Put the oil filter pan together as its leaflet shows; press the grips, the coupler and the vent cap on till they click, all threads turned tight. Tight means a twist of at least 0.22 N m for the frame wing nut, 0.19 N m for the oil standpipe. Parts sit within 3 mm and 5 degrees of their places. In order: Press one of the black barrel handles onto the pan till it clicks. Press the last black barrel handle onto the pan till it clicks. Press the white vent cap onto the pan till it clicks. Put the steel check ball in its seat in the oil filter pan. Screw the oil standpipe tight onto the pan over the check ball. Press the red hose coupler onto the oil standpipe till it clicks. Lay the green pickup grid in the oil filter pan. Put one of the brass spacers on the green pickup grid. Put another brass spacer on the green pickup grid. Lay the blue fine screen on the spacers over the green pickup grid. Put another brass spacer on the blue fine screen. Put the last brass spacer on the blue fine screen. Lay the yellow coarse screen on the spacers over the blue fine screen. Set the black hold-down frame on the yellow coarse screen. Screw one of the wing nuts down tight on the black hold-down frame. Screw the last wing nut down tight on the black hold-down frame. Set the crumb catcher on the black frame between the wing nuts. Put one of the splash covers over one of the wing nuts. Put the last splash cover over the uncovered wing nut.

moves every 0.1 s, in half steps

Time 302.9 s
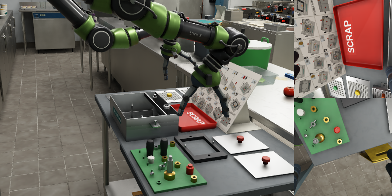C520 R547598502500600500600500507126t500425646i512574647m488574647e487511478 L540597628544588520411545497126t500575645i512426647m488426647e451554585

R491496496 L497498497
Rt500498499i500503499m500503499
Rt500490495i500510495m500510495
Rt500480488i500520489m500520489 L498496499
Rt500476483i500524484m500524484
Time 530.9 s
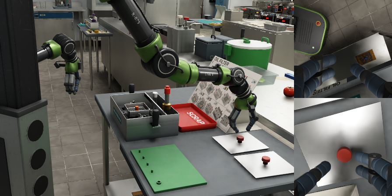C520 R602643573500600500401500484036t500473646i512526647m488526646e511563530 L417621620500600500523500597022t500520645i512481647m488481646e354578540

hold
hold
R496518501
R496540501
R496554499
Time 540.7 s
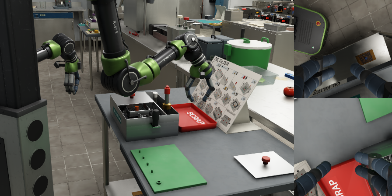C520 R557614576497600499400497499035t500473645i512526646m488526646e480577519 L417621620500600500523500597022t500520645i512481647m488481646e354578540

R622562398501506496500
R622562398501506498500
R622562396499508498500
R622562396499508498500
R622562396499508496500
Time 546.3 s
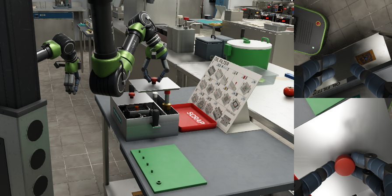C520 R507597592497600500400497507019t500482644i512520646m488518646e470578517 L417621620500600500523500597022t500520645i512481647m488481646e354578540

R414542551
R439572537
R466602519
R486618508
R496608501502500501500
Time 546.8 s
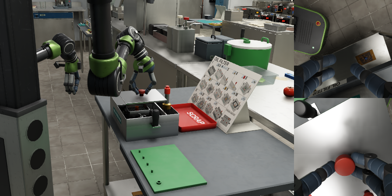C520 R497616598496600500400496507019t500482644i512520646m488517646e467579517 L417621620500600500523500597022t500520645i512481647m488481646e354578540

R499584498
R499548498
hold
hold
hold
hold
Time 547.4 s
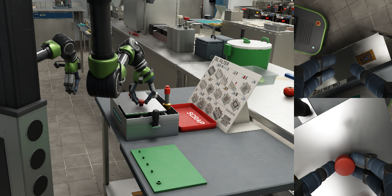C520 R497624598496600501400496507019t500482644i512520646m488517646e467579514 L417621620500600500523500597022t500520645i512481647m488481646e354578540

R499498498
R499502498500498500500
R499506498498496501500
R499510496
R499510498
R499510498
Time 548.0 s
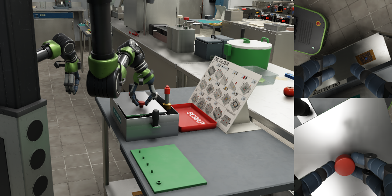C520 R497626598495600500400496505019t500482644i512520646m488517646e467579514 L417621620500600500523500597022t500520645i512481647m488481646e354578540

R499510498t500517493i500483493m500484493
R499510498
R499512498
R498510499
hold
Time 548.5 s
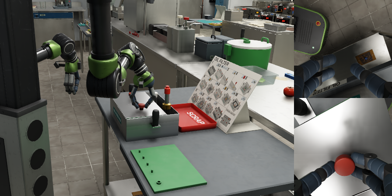C520 R497629598495600500400496505019t500482644i512520646m488517646e467579514 L417621620500600500523500597022t500520645i512481647m488481646e354578540

hold
R499498498t500515495i500485495m500487495
Rt500506498i500494498m500494498
Rt500499500i500501500m500501500
Rt500498500i500502500m500502500
Rt500497500i500503500m500503500
R499496496t500497500i500503500m500503500
R498478494t500495500i500504500m500506500
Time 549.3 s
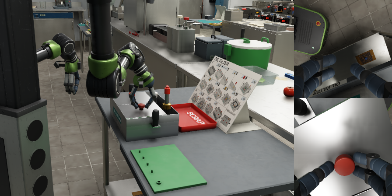C520 R497629598496600500400496505027t500478645i512524646m488521646e467579514 L417621620500600500523500597022t500520645i512481647m488481646e354578540

R495454489i500502500
R488434470501500498500t500496501
R478424448501500496500
R464424418
R458428401498500494500
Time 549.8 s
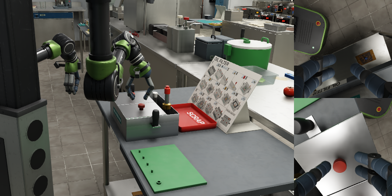C520 R493615588498600501400498505035t500473646i512526646m488526646e466579507 L417621620500600500523500597022t500520645i512481647m488481646e354578540

R461442407
R471458427499500496500
R483478459
R493490481
hold
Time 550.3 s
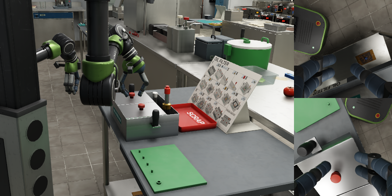C520 R488608576500600500400500505035t500473646i512526646m488526646e465579495 L417621620500600500523500597022t500520645i512481647m488481646e355578540

hold
hold
hold
hold
R498500499
hold
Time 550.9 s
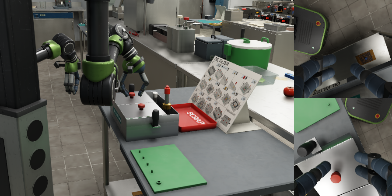C520 R488608576500600500400500505035t500473646i512526646m488526646e465579495 L417621620500600500523500597022t500520645i512481647m488481646e355578540

hold
hold
hold
hold
hold
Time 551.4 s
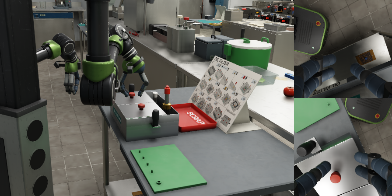C520 R488608576500600500400500505035t500473646i512526646m488526646e465579495 L417621620500600500523500597022t500520645i512481647m488481646e355578540

done
